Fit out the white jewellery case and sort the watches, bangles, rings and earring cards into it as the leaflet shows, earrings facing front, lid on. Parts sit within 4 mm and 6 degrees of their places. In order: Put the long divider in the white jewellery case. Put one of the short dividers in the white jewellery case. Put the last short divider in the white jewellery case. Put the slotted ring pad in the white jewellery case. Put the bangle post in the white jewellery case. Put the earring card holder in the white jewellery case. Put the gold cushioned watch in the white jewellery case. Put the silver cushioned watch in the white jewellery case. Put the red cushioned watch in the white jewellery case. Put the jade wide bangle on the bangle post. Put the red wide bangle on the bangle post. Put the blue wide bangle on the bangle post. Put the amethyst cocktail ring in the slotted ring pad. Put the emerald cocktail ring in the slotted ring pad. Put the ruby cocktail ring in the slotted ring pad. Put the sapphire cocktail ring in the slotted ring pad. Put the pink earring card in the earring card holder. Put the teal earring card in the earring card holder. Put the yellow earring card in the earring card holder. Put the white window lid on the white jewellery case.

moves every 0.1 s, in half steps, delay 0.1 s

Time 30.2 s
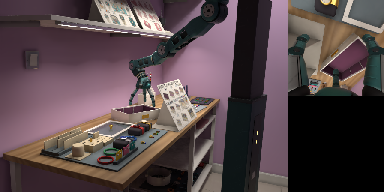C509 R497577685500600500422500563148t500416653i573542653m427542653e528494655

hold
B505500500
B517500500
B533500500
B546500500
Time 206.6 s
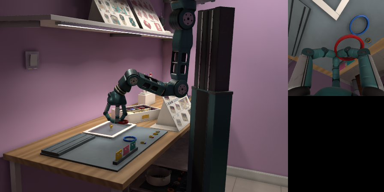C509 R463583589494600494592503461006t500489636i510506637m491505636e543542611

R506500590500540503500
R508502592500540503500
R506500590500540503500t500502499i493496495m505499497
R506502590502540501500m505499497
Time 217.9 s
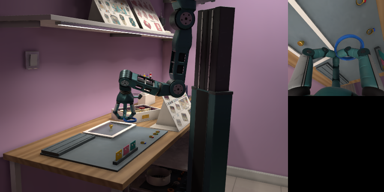C509 R472584618496600502499502400005t500490636i511506637m491505636e537541610

R497492609503514502500
R499500610505516504500
R497500609505516504500
R497500609506516505500
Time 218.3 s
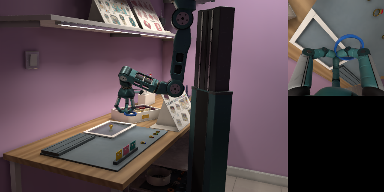C509 R471582641494600504488503401005t500490636i511506637m491505636e536541612

R497500609506516505500
R497500609506516505500
R497500609506516505500
R496500610506516505500
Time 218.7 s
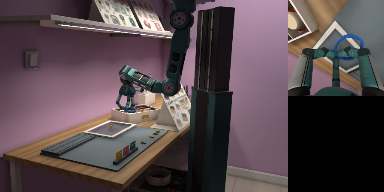C509 R471582664491599508477505403005t500490636i511506637m491505636e531541616

R497502609505516504500
R499500610505514504500
R498500612506514505500t500503499i493495495m505498496
R496500610506514505500
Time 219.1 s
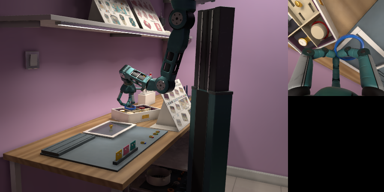C509 R471582687490599511466507406005t500490636i511506637m491505636e523538625

R497502606505512504500
R497512589504510501500
R498522569504508501500i493495495m504499497
R498534539503506502500i493495495m504499497
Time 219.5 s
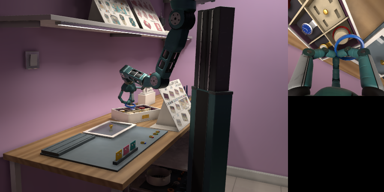C509 R471585706489598514459509409005t500490637i511506637m491505636e517534635

R498540516503504502500i493495495m504499497
R500528503i493495495m504499497
R500510500m504499497
Rm504499497
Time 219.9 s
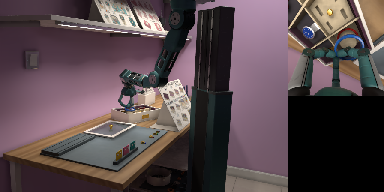C509 R470590708489598516458509410005t500490637i511506637m491505636e516533636

Rm504499497
Ri493495494m504499497
Ri493495494m504499497
Ri493495494m504499497
Ri493495494m504499497
Ri493495494m504499497
Ri493495494m504499497
Ri493495494m504500497
R500504500i493495494m504500497
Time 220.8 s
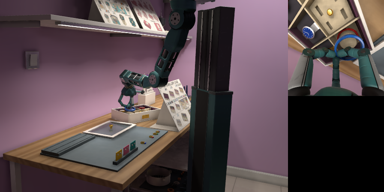C509 R470590708489598516458509410005t500490637i511506637m491505636e516534636

R503508500i493495494m504500497
R503516500i493495494m504500497
R501524498i493494494m504500497
R498528499i493494494m504500498
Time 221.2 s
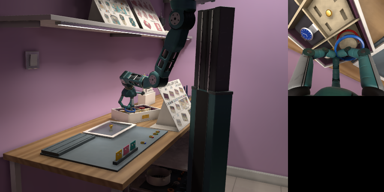C509 R471593708489598516458509410005t500490637i511506637m491505636e516534636

R498526499i493494494m504500498
R500516500i493494494m504500498
Ri493494494m504500498
Ri493494494m504500498
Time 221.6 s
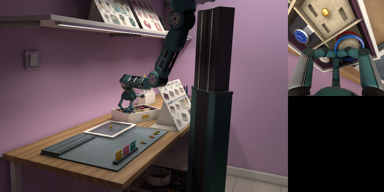C509 R471597707489598516458509410005t500490637i511506637m491505636e516533636

Ri493494494m504500498
Rt500502499i494496496m503500499
Rt500501500i498498499m501500500
Rt500499500i501500500m499500500
Rt500498500i501501500m499501500
Rt500497500i502501500m498501500
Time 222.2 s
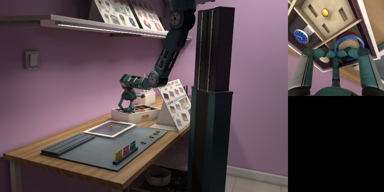C509 R471597708489598516458509410006t500490637i511506637m491505636e516533636

Rt500497500i502501500m497502500
Rt500497500i504502500
hold
Ri503502500
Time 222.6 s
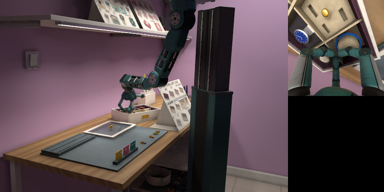C509 R471597708489598516458509410012t500486637i514508637m488507636e516533636

Rt500499500
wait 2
R500498500
R500490500e499490502
R500474500t500499500i499500500e499474502
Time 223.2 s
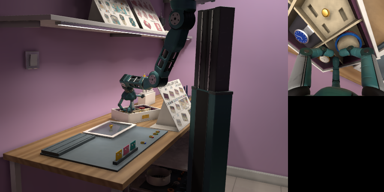C509 R471597708489598516458509410015t500485637i516509637m487507636e516533636

R500458500i498499500m499500500e499460502
R500448500e500456500
R500446500e500456500
R501452498e500456500
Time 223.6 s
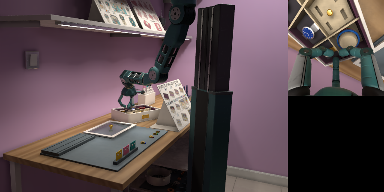C509 R471588708489598516458510410015t500484637i514508637m487508636e516524636

R500458500e499454502
R500470500e498456503
hold
hold
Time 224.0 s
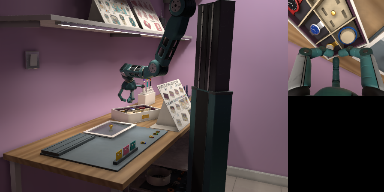C509 R471580708489598516458509410015t500484637i514508637m487508636e516517636

hold
hold
hold
R503494487498504499500t500497500i502501500m497502501
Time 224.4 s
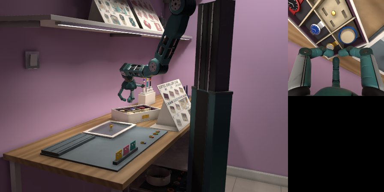C509 R471580708489598516458509410015t500484637i514508637m487508636e516516636

R508490470498512499500t500493500i506504500m493504501
R514492445498522499500m493504500
R517498425497530498500
R519502416495534496500
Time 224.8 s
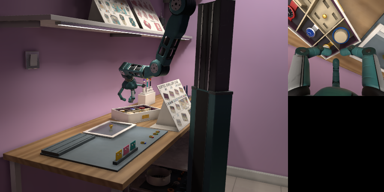C509 R473579697492598516445509417028t500478637i519511637m480511636e518519631

R519504419494538498500
R517504422494540498500
R517502425494540498500
R521502423494538498500
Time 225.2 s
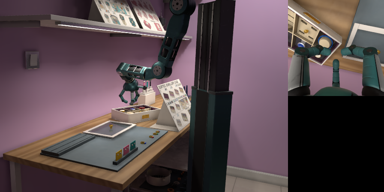C509 R477579681497599514424507435030t500477637i520512637m479512636e521521625

R524504420493538500500
R527504415495534506500
R531504413499530514500
R547506413501524521500
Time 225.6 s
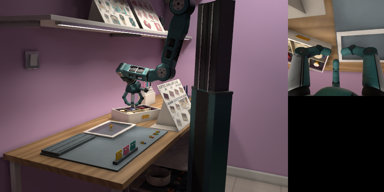C509 R483580663496599513411502455030t500477637i520512637m479512636e528523618

R560504415504522528500
R571504424501524528500
R578504434497530523500
R583508448492534517500
